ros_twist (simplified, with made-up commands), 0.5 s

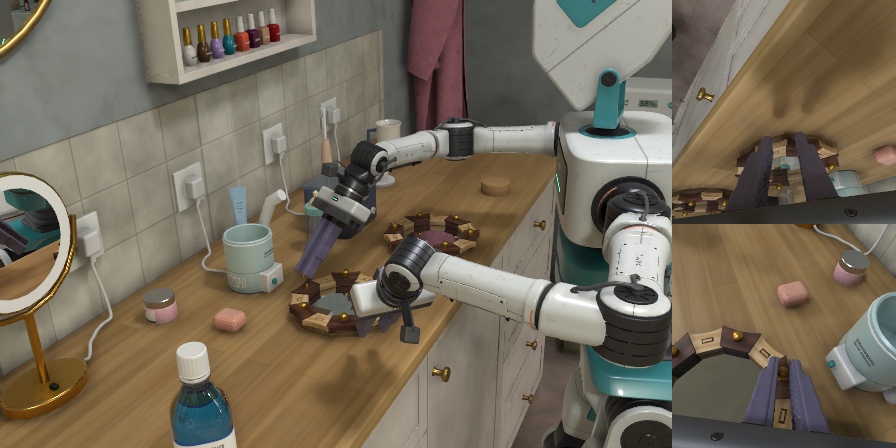R 635 101 72, 45 46 -77, 71 -70 0, 15. L 467 289 63, 33 -55 -76, 86 51 0, 29. Base. Camera 276 1338 715, 21 -90 -39, -98 -21 -5

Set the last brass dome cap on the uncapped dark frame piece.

right_twist: {linear: {x: 0.003, y: 0.002, z: -0.035}, angular: {x: 0.00, y: 0.00, z: 0.00}}
right_gripper: {position: 0.000}
left_twist: {linear: {x: 0.000, y: 0.000, z: 0.000}, angular: {x: 0.00, y: 0.00, z: 0.00}}
left_gripper: {position: 0.029}
cmd_vel: {linear: {x: 0.000, y: 0.000}, angular: {z: 0.000}}
